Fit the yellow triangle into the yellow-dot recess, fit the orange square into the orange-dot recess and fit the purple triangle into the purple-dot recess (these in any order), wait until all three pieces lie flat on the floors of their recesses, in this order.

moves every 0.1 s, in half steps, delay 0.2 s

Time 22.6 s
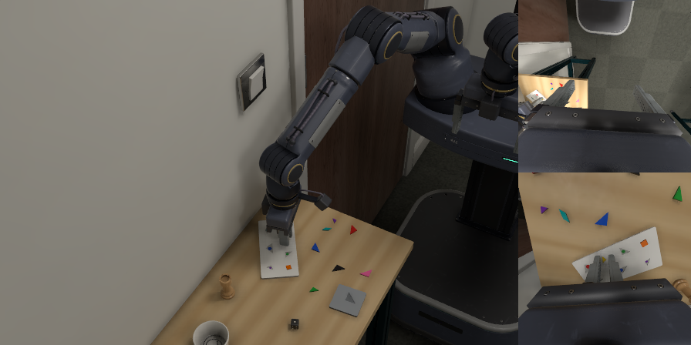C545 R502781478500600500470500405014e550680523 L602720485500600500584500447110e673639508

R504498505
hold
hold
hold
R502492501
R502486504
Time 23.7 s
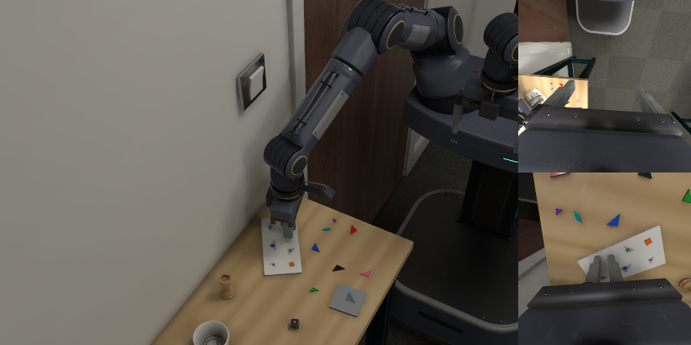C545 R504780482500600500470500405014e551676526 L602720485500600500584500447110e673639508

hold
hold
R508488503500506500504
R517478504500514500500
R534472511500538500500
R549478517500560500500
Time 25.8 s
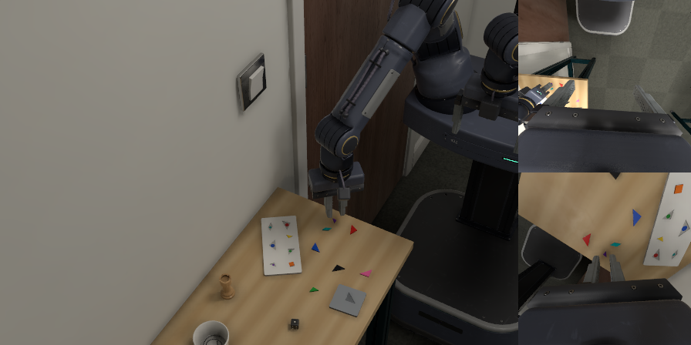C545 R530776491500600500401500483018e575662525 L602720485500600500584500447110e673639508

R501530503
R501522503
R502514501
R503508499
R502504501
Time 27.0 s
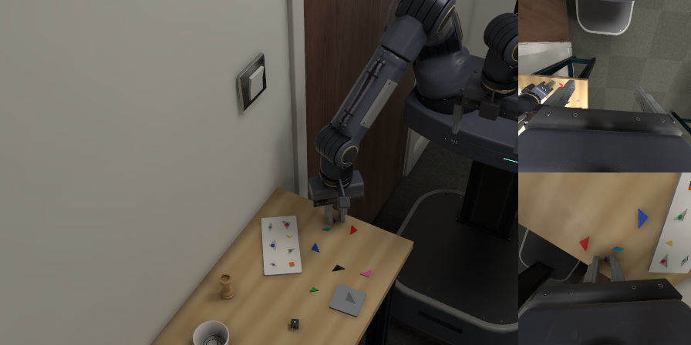C545 R530782491500600500401500483018e573666522 L602720485500600500584500447110e673639508

hold
R500498500500500500497
hold
R502498501500500500497
hold
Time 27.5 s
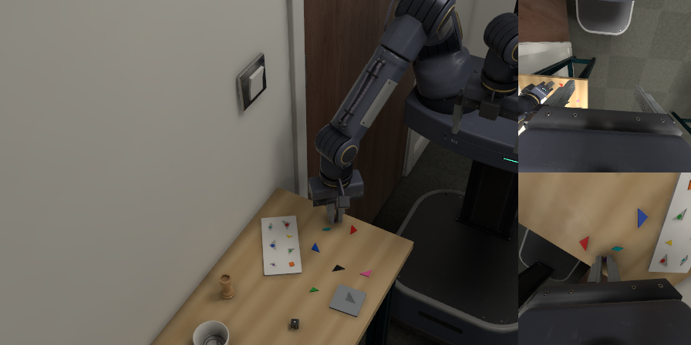C545 R530782491500600500401500483008e573666522 L602720485500600500584500447110e673639508

hold
hold
R497478498500498500500
R488458492500492500507
R466450472500474500500
R443460456500458500500
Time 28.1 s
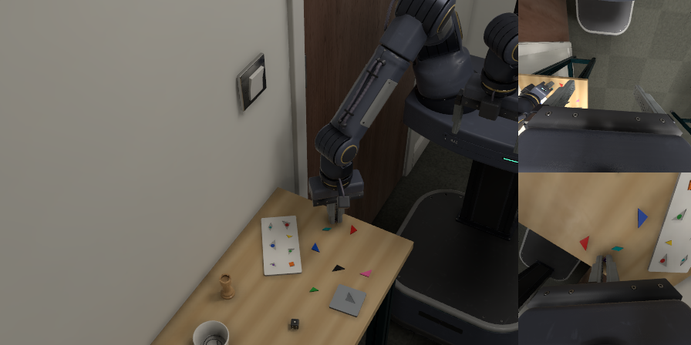C545 R529781491500600500402500483006e573665523 L602720485500600500584500447110e673639508

R431474445500450500500
R431486445500450500500
R436494448499452502500
R436498448499452502500
R434498447499450502500
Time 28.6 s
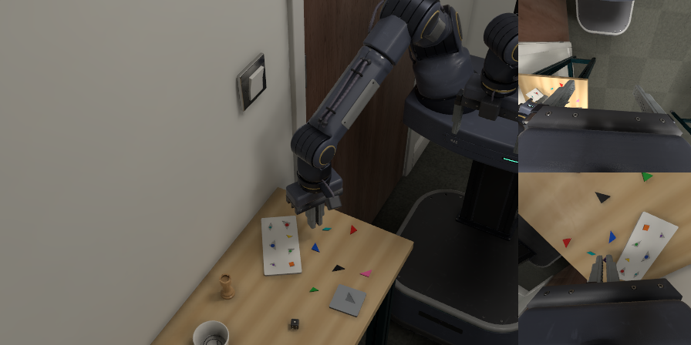C545 R516772479501600501413501450006e565670522 L602720485500600500584500447110e673639508

R436498448500452500500
R441498452498456499500
R451500459497464501500
R464498471499472502500
R479498481499482502500
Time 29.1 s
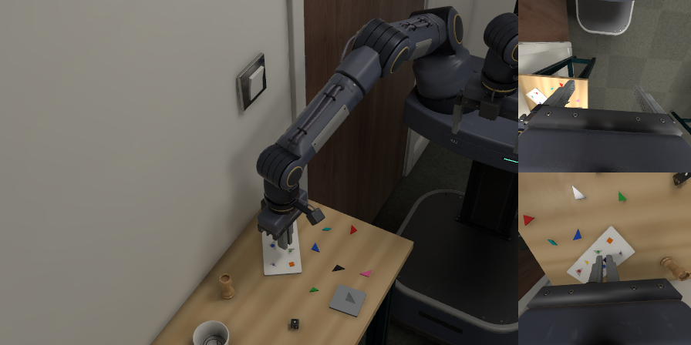C545 R501772467500600501438501421006e552687518 L602720485500600500584500447110e673639508

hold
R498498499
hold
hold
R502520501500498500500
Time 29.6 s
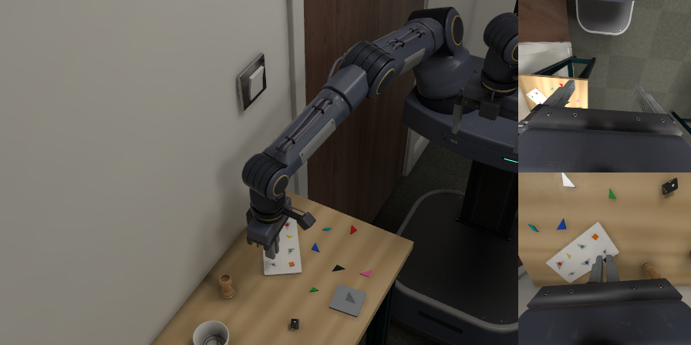C545 R494772461500600500453500412006e547697518 L602720485500600500584500447110e673639508

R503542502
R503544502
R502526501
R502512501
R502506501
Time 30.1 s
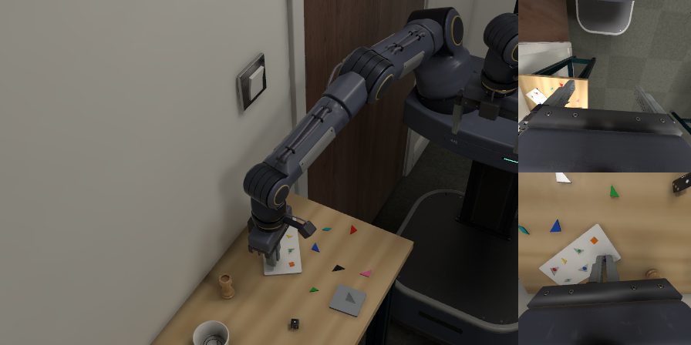C545 R494778461500600500454500411006e547700517 L602720485500600500584500447110e673639508

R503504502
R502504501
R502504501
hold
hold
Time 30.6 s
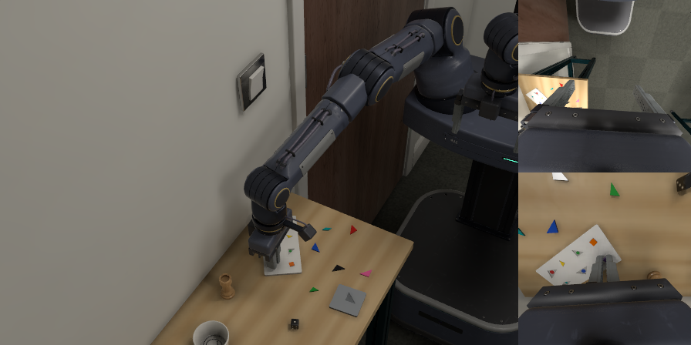C545 R494780461500600500454500411006e546701517 L602720485500600500584500447110e673639508

hold
R502502504
R501500506
hold
R503500502
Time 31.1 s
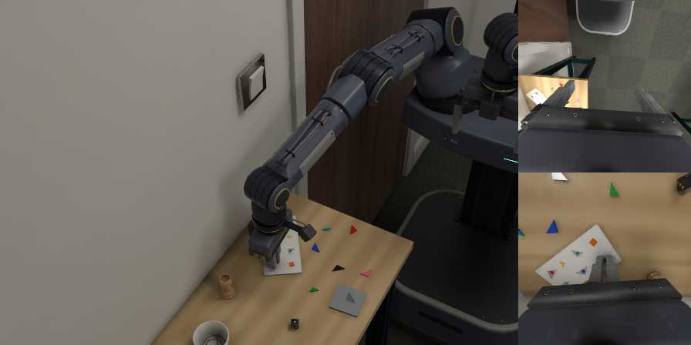C545 R494781461500600500454500411006e546701517 L602720485500600500584500447110e673639508

R503502502
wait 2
R502482501
R502462501
R502450501
R503456502
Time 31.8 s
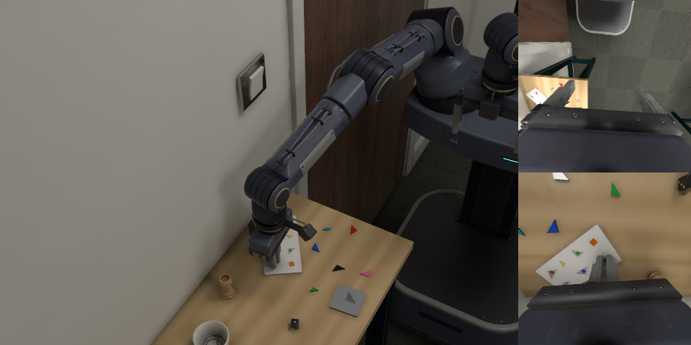C545 R494780462500600500454500411006e546700517 L602720485500600500584500447110e673639508

R503472502
hold
hold
hold
R502522501
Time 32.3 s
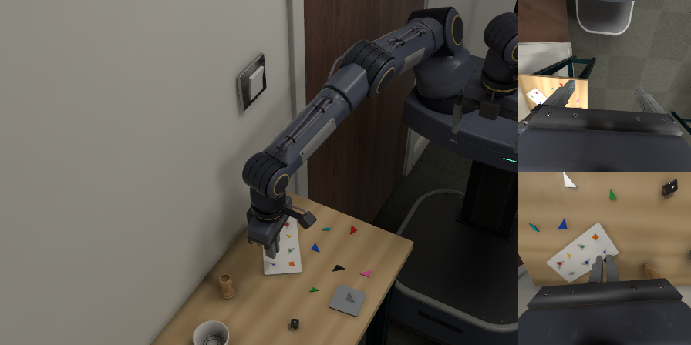C545 R494772462500600500454500411006e547696518 L602720485500600500584500447110e673639508

R503542502
R502544504
R502526501
R502514501
R502508501
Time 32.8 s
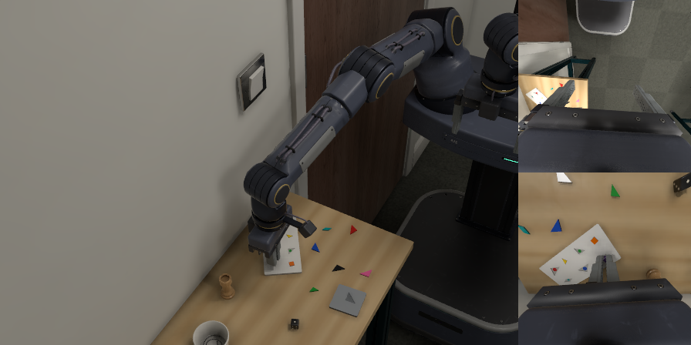C545 R494779462500600500454500411006e547699517 L602720485500600500584500447110e673639508

R501504503
R502504501
hold
hold
hold
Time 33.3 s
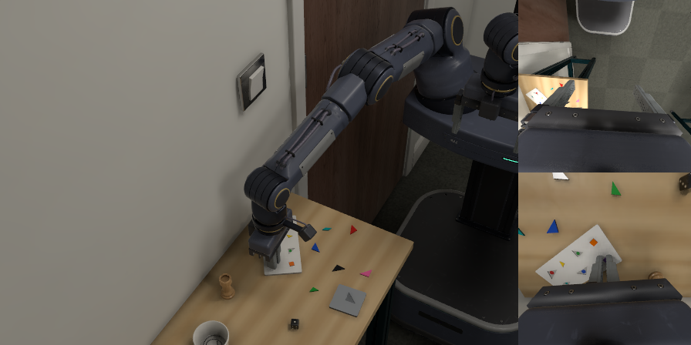C545 R494781462500600500454500411006e546701517 L602720485500600500584500447110e673639508

R502498501500500500510
R502498501500500500508
hold
hold
hold
hold
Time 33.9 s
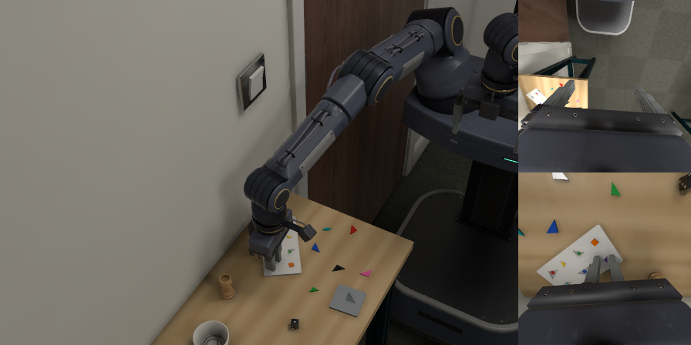C545 R494781462500600500454500411016e546701517 L602720485500600500584500447110e673639508

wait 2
R502492504
R504488505
R506490512
R512498518
R510504517
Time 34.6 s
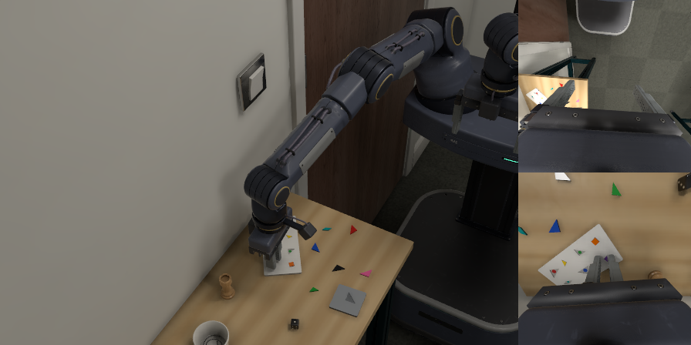C545 R494780462500600500454500411014e546700517 L602720485500600500584500447110e673639508

R505506506
hold
R502502501
hold
hold
